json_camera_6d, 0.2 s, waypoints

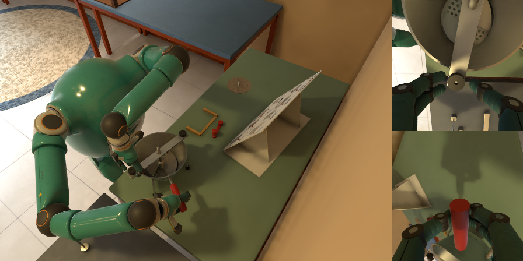R -44 237 882, 39 12 92, -72 66 22, 8, tips 0 -11 145, 12 10 146, -12 17 146. L -219 132 911, 2 62 78, 79 47 -39, 37, tips 0 28 146, 12 -27 146, -12 -27 146. Base. Camera 967, -2 -62 -78
{"right": {"position": [-0.044, 0.237, 0.882], "rotation": [0.575, 0.745, -0.337, -0.721, 0.657, 0.220], "gripper": 0.008, "thumb": [0.000, -0.011, 0.145], "index": [0.012, 0.010, 0.146], "middle": [-0.012, 0.017, 0.146]}, "left": {"position": [-0.219, 0.132, 0.911], "rotation": [0.609, -0.626, 0.487, 0.793, 0.469, -0.389], "gripper": 0.037, "thumb": [0.000, 0.028, 0.146], "index": [0.012, -0.027, 0.146], "middle": [-0.012, -0.027, 0.146]}, "base": [0.000, 0.000, 0.000]}

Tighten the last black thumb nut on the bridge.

{"right": {"position": [-0.044, 0.236, 0.881], "rotation": [0.575, 0.746, -0.338, -0.722, 0.656, 0.220], "gripper": 0.000, "thumb": [0.000, -0.009, 0.144], "index": [0.012, 0.007, 0.145], "middle": [-0.012, 0.013, 0.145]}, "left": {"position": [-0.220, 0.131, 0.912], "rotation": [0.169, -0.771, 0.614, 0.986, 0.125, -0.114], "gripper": 0.031, "thumb": [0.000, 0.025, 0.145], "index": [0.012, -0.024, 0.146], "middle": [-0.012, -0.024, 0.146]}, "base": [0.000, 0.000, 0.000]}
